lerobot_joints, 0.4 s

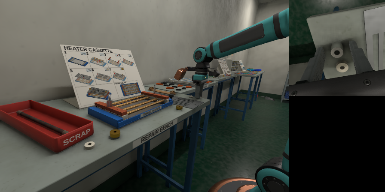R joints -8 -15 123 0 72 -20, 482 56 22, -1 0 -100, -46 89 0, 44. Camera -136 673 217, 89 -39 -25, -40 -92 3
{"j1.pos": -7.6, "j2.pos": -15.0, "j3.pos": 123.4, "j4.pos": -0.1, "j5.pos": 72.0, "j6.pos": -19.9, "grip.pos": 40}

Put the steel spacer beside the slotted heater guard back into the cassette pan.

{"j1.pos": -7.6, "j2.pos": -14.8, "j3.pos": 124.0, "j4.pos": -0.1, "j5.pos": 71.1, "j6.pos": -19.9, "grip.pos": 40}
